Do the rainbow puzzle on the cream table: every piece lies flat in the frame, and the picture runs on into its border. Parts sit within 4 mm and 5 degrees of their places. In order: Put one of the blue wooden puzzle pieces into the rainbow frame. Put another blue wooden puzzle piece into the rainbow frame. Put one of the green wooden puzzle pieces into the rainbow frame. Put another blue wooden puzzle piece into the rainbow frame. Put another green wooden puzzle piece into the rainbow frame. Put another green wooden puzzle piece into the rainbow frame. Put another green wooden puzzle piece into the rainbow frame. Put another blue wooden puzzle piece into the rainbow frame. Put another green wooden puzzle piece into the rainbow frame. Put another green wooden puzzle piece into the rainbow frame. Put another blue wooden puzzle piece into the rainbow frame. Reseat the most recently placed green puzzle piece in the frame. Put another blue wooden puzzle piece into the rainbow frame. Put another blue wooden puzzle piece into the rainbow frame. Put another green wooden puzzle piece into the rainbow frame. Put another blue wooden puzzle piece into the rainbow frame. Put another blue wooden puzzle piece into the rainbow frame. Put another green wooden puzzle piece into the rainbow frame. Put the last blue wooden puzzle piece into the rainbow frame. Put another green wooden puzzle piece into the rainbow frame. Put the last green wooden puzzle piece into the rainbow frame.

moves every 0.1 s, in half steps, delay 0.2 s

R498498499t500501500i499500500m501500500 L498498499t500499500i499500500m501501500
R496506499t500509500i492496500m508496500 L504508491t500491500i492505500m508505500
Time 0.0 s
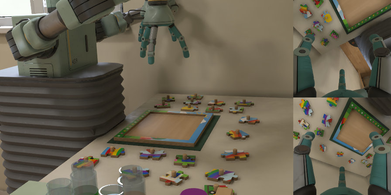C514 R509543541500600500534500594142t500418647i571541647m429541647e467500487 L506539631500600500466500406142t500582647i571459647m429459647e520508693

R493520498t500512500i490494500m510494500 L512526478t500488500i490506500m510506500
R488540495500498500500t500511500i491494500m509494500 L527552457499500498500t500489500i490506500m510505500
R483558492t500508499i491495499m509495499 L544580435t500492500i491505500m509505500
R478580490500496500500t500506500i491495500m509495500 L559604416499500496500t500494500i490506500m510505500
R473598487500496500500t500505500i491495500m509495500 L571622407t500495500i490506500m510506500
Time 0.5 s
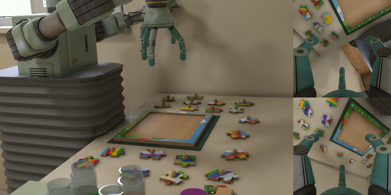C514 R508548540500600500534500594119t500432647i559534647m441534647e467503485 L509546626500600500466500406120t500568647i559466647m441466647e523512689

R470612484500494500500t500506500i490494500m510494500 L580630402499500496500t500495500i490505500m509506500
R466620485500494500500t500507500i490494500m510494500 L585632405497500497500t500493500i490506500m510506500
R464624483500494500500t500508500i490494500m510494500 L590630408496500495500t500492500i490506500m510506500
R460626484500494500500t500508500i490494500m510494500 L597628410t500492500i490506500m510506500e520584432
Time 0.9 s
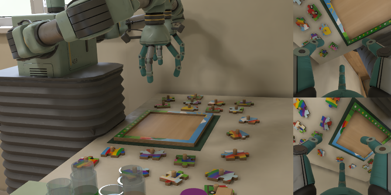C514 R505561538500600500532500595100t500438647i549528647m451528647e465514481 L519562614501600500466500406100t500562647i548472647m451472647e529522679

R457624481502494499500t500508500i490494500m510494500 L604622414498500494500t500492500i490506500m510506500
R455622480502492499500t500508500i490494500m510494500 L612614418498500494500t500491500i490506500m511506500
R445614474500490500500t500508500i489494500m511494500 L621600422498500492500t500491500i489506500m511506500
R432600467499488498500t500511500i489494500m511494500 L631588427t500489500i489506500m511506500
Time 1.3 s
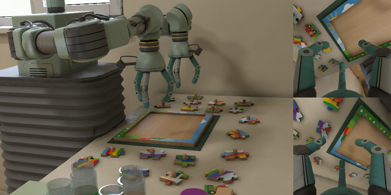C514 R499581536500600500529500596075t500448647i537521647m463521647e461528476 L534581600502600499466499406075t500552647i537479647m463479647e532534668

R416576460499484498500t500512500i489494500m511494500 L643566434496500493500t500488500i489506500m511506500
R399546452500482500500t500512500i489493500m511494500 L652546442496500493500t500488500i489506500m511506500
R394526449500480500500t500512500i491494500m509494500 L657528453496500493500t500487500i495503500m505503500e502512399
R396516451500482500500t500513500i495497500m505497500 L659518465496500493500t500487499i495503499m505503499
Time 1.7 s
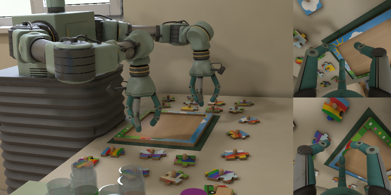C514 R487597530500600500521500598044t500463647i523513647m477513647e451536470 L557596587505600498466499406043t500537647i523487647m477487647e533539656

R411518457500484500500t500513500i497498500m504498500 L645518477t500487499i496502499m504502499
R428524466500488500500t500502500i496498499m503498499 L623524488496500495500t500498499i495503498m505503498
R450522477t500503498i493496497m507496497 L588522494t500497499i491505497m509505497
R470514488500494500500t500502499i499499499m501499499 L552516500t500498500i501500500m499500500
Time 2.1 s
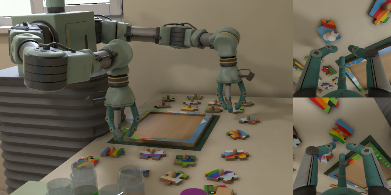C514 R474599523501600500513500599026t500477647i518510647m483510647e436537463 L577599583506600497466499406027t500523646i518490646m482490646e532539641

Rt500506498i496498498m504498498 L525506501499500496500t500496499i498501499m501501499
Rt500508498i494497497m506496497 Lt500499501i503498502m497498502
Rt500508498i491495496m509495496 Lt500501500i499500500m501500500
Rt500499502i505503502m495503502 L499496502t500497499i496503498m505503498
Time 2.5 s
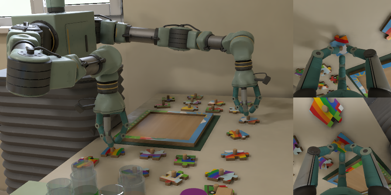C514 R469602521501600500510500600017t500480645i513507645m487508645e432538461 L586602582508600496466499406021t500521646i515492645m485492645e532540635

Rt500497503 Lt500499500i500501500m499500500
Lt500497499i497502499m503502499
Lt500500501i504498502m496498502
R499496502 L495494505t500499500i499500500m501500500
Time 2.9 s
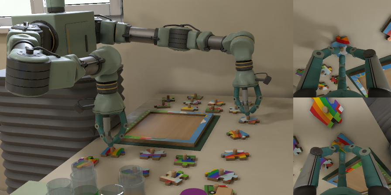C514 R469602521500600500510500600019t500481647i514508646m485508646e432538461 L586602582508600496466499406018t500520646i513493645m486492645e532540635

L495492505t500500501i503498501m497498501
R499496504 Lm498499501
hold
Li501499501
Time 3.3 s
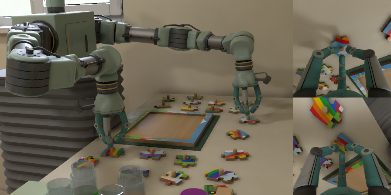C514 R469602521500600500510500600022t500481647i517509646m483510646e432538461 L586602582508600496466499406019t500519646i515492646m485491646e532540636

hold
hold
L499514502
L501528502t500496500i496502500m504502500
L500532500t500495500i495503500
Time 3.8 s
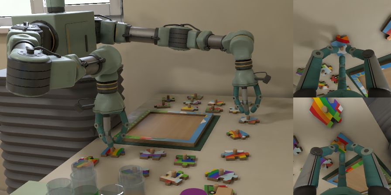C514 R469602521500600500510500600022t500481647i517509646m483510646e432538462 L586602582508600496466499406022t500519646i516490647m484491647e532540636

L498524501m504502500
Lt500495500i495503500m505503500
L497504503t500495500i495503500
Lt500495500i495503500m505503500
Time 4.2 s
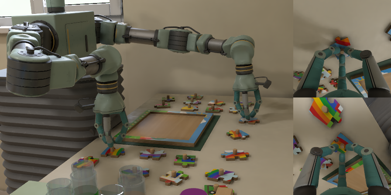C514 R469602521500600500510500600022t500481647i517509646m483510646e432538462 L587606582508600496466499406010t500513647i511493647m489493647e531542634

L497496503t500498499i496502498m503502498
L496478501t500495496i492505494m507504495
L494458500500492500500t500492495i488507492m511506493
L478440488500470500500m511506493
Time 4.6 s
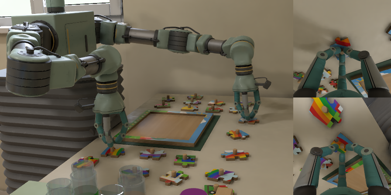C514 R469602521500600500510500600022t500481647i517509646m483510646e432538462 L586606582508600496466499406008t500512647i510494647m490494647e531542634

L458438477500442500500
L438452464500414500500
L427470456500396500500e496504480
L419486450500384500500e494506471
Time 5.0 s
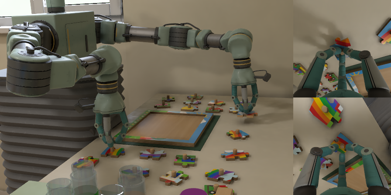C514 R469602521500600500510500600022t500481647i517509646m483510646e432538462 L581597578509600499495499400007t500512646i510494647m490495646e532538635

L417494449500380500500e491508463
L416496447500378500500e491496455
L419496448500378500500
L419496448500378500500e487498448
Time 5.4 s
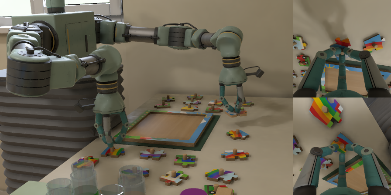C514 R469602521500600500510500600022t500481647i517509646m483510646e432538462 L570596572509600504547499411007t500512646i510494647m490495646e531538632

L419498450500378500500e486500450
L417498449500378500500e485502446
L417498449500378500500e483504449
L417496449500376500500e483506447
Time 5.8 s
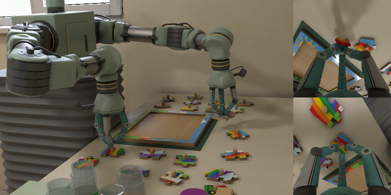C514 R469602521500600500510500600022t500481647i517509646m483510646e432538462 L558596563505600508590499456007t500512646i510494647m490495646e530538625

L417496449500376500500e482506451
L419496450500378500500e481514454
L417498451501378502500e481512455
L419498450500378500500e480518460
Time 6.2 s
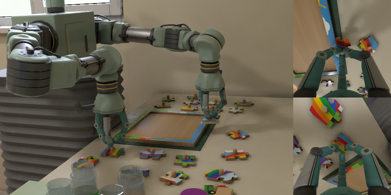C514 R469602521500600500510500600022t500481647i517509646m483510646e433538462 L544596554499600509597499526000t500508645i506497645m494497644e527539618

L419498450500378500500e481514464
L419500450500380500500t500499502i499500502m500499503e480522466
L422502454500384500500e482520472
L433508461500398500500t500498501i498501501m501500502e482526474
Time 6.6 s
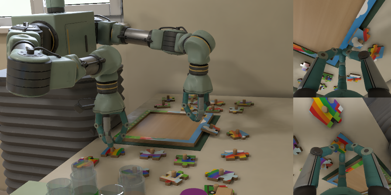C514 R469602521500600500510500600022t500481647i517509646m483510646e433538462 L534596547494600507569499573000t500509645i506497645m493497645e525541613

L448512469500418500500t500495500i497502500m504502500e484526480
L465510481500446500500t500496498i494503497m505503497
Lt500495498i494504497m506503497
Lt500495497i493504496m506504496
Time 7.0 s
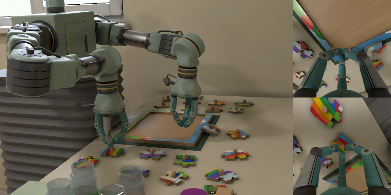C514 R469602521500600500510500600022t500481647i517509646m483510646e433538462 L524598542491600504528498596000t500508647i507496648m493496647e522545609

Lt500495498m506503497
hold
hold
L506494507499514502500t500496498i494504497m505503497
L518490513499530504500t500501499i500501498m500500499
